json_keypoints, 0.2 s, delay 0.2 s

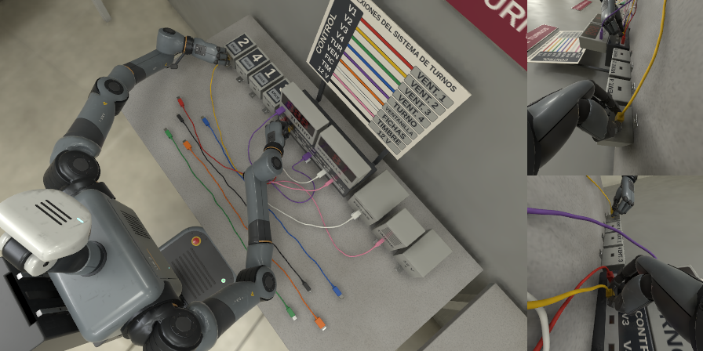R 665 121 865, 72 0 -70, 26 93 26, 0, tips 15 35 123, 24 58 124, 6 45 63, -14 43 57. L 672 503 863, 71 -3 -70, -27 91 -32, 0, tips 14 -35 122, 24 -58 124, 6 -45 63, -14 -43 56. Base. Camera 289 -247 1982, 18 24 -95, 80 -60 0
{"right": {"points": [578.8, 120.9, 948.6, 662.2, 111.4, 862.3, 667.4, 130.1, 867.6], "thumb": [15.0, 35.0, 123.3], "index": [24.5, 58.0, 124.1], "middle": [5.6, 45.2, 63.2], "ring": [-13.6, 43.0, 56.5]}, "left": {"points": [586.1, 506.9, 946.7, 669.0, 511.8, 859.5, 674.5, 493.7, 866.0], "thumb": [14.1, -35.2, 122.1], "index": [24.5, -57.9, 123.8], "middle": [5.6, -45.3, 63.5], "ring": [-13.6, -43.5, 55.8]}, "base": [0.0, 0.0, 0.000]}

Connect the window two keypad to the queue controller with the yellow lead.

{"right": {"points": [586.1, 119.8, 945.9, 669.5, 109.5, 859.7, 674.9, 128.4, 865.0], "thumb": [16.0, 42.5, 120.8], "index": [24.0, 51.5, 121.6], "middle": [5.6, 45.2, 63.1], "ring": [-13.5, 43.1, 56.5]}, "left": {"points": [592.0, 505.9, 944.2, 675.0, 510.6, 857.1, 680.6, 492.5, 863.7], "thumb": [15.8, -41.3, 120.7], "index": [24.0, -51.6, 121.7], "middle": [5.6, -45.1, 64.0], "ring": [-13.5, -43.5, 55.7]}, "base": [0.1, 0.0, -0.001]}
